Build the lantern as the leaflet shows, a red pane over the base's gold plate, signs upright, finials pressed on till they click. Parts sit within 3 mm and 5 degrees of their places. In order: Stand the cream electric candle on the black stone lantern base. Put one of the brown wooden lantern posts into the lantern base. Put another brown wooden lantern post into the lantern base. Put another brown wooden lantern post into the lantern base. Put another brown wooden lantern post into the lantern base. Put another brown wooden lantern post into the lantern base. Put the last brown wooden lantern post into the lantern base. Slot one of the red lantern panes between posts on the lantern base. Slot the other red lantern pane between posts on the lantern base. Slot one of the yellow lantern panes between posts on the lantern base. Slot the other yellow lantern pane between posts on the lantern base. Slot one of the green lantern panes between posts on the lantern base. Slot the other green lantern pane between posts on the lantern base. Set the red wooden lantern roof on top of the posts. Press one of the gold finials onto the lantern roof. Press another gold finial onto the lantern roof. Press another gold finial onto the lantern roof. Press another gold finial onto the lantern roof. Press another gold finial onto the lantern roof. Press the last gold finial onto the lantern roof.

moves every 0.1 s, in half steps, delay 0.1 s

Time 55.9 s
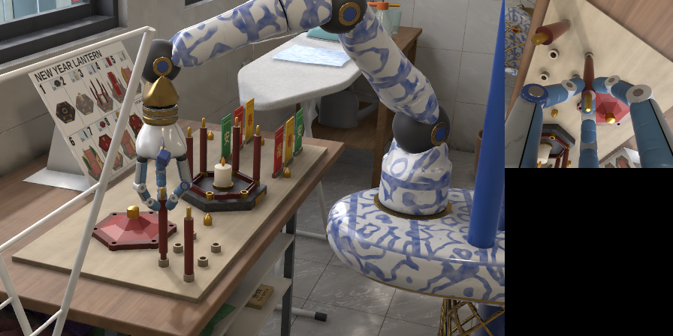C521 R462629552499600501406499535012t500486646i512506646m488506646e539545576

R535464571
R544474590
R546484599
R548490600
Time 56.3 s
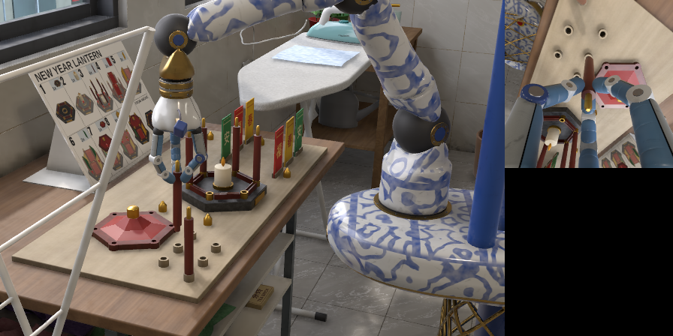C521 R470622568499600500406499535012t500486646i512506646m488506646e548536585

R550494600
R548494600
R547496604
R549498602
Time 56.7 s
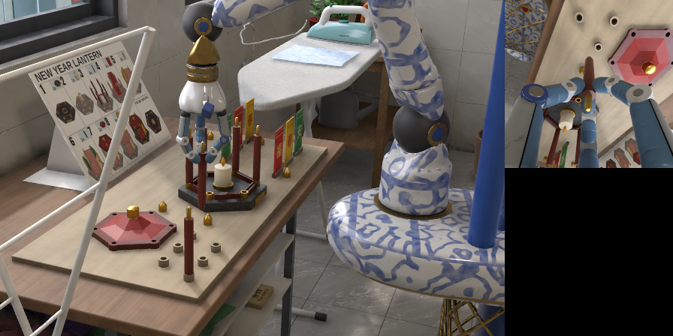C521 R480621589499600500406499535012t500486646i512506646m488506646e558530595

R549500602
R548502600
R543504594
R539508585
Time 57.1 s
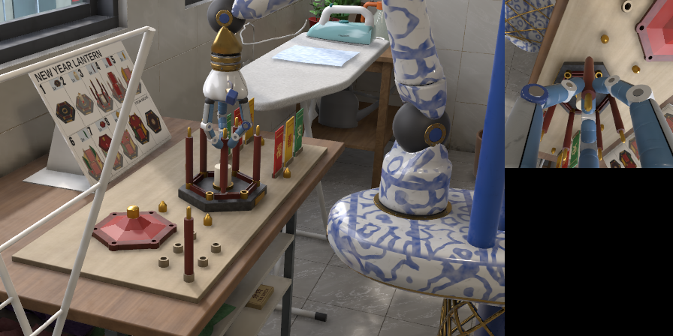C521 R490621610500600500406500535012t500486646i512506646m488506646e566527601

R526512559
R516512533
R507508512
hold
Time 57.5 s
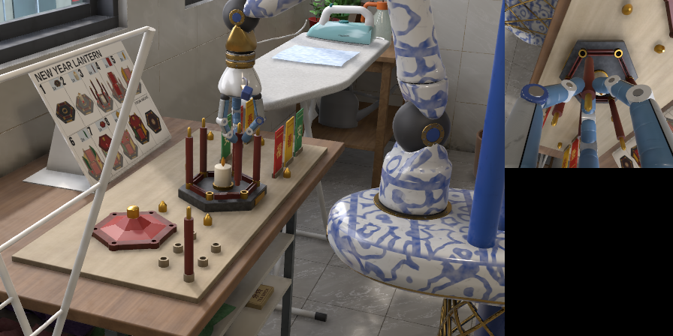C521 R495623621500600500406500535012t500486646i512507646m488506646e568527603

hold
hold
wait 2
R502500499
R507502496
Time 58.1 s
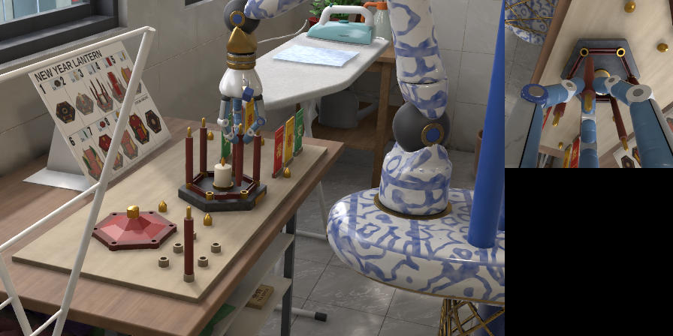C521 R495623621500600501406500535012t500486646i512507646m488506646e568527603

R510502494
R510502494
R510502494
R510502494
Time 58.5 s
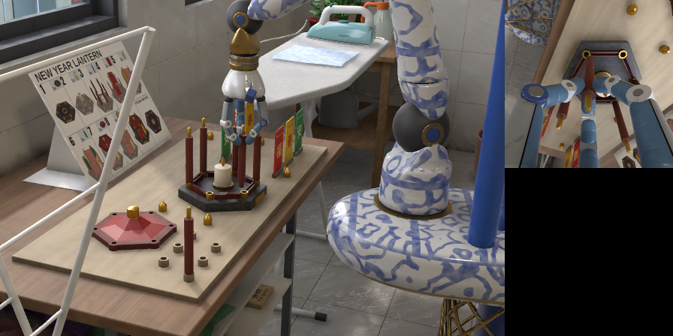C521 R497624620500600501406500535012t500486646i512507646m488506646e569527603

R507504496
R503508497
R501512498
R500512500
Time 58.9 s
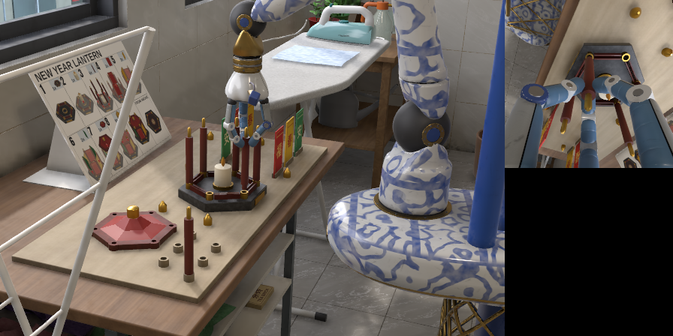C521 R498625619500600501406500535012t500486646i512507646m488506646e570526603

R500512500
R500510500
R500510500t500508496i491494495
R500512500
